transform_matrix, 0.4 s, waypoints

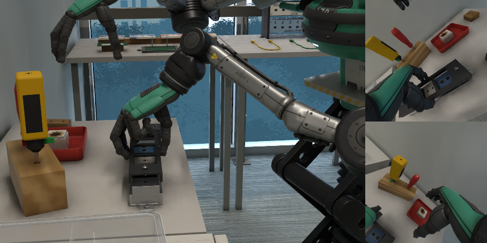R 539 -164 224, 1 0 -100, 100 -7 1, 94, tips 15 -7 124, 21 101 125, 4 104 125, -12 104 122, -27 98 106. L 467 -42 59, 0 0 -100, -97 24 0, 51, tips 15 -14 124, 24 -79 125, 6 -79 125, -10 -43 56, -22 -42 51. Base. Camera 690 822 394, -31 -90 -30, -94 33 -1
right matrix: 0.073 0.997 0.009 0.539 0.997 -0.073 -0.002 -0.164 -0.001 0.009 -1.000 0.224; gripper: 0.094; thumb: 0.015 -0.007 0.124; index: 0.021 0.101 0.125; middle: 0.004 0.104 0.125; ring: -0.012 0.104 0.122; little: -0.027 0.098 0.106
left matrix: -0.243 -0.970 -0.002 0.467 -0.970 0.243 -0.004 -0.042 0.004 0.001 -1.000 0.059; gripper: 0.051; thumb: 0.015 -0.014 0.124; index: 0.024 -0.079 0.125; middle: 0.006 -0.079 0.125; ring: -0.010 -0.043 0.056; little: -0.022 -0.042 0.051
base: 0.000 0.000 0.000

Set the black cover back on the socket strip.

right gripper: 0.083; thumb: 0.015 -0.002 0.124; index: 0.021 0.094 0.125; middle: 0.004 0.097 0.126; ring: -0.012 0.096 0.122; little: -0.028 0.096 0.107
left matrix: -0.257 -0.966 -0.005 0.467 -0.966 0.257 -0.004 -0.042 0.006 0.004 -1.000 0.054; gripper: 0.036; thumb: 0.016 -0.035 0.121; index: 0.023 -0.070 0.124; middle: 0.006 -0.069 0.123; ring: -0.011 -0.042 0.056; little: -0.021 -0.040 0.052
base: 0.000 -0.001 0.000
